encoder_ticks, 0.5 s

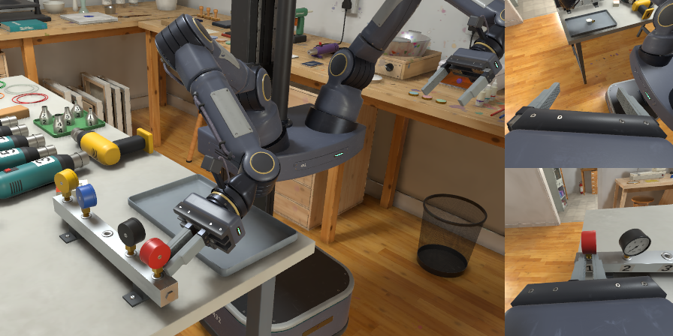R joints 54 43 34 85 53 -68 118, 498 -676 71, 18 -91 -38, -98 -19 0, 12. L joints -5 25 0 86 29 78 70, 463 65 215, -14 -74 -66, -96 27 -11, 110. Torso joints 409. Camera 1061 -972 545, -70 56 -44, 61 79 5
2664,2541,2430,3012,2651,1278,3393,12,1986,2327,2050,3021,2383,2931,2844,110,409

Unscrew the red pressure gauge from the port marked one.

2861,2454,2476,3137,2353,1614,3483,9,1986,2328,2050,3020,2383,2931,2844,110,409
